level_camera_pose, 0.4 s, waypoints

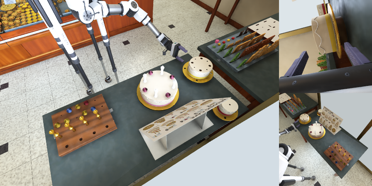R 322 747 817, 61 2 -79, 0 100 2, 91. Base. Camera 825, -3 84 54, 100 3 0
R581687454561502421500600502091 B500500500

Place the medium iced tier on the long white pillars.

R591688439561502421500600502091
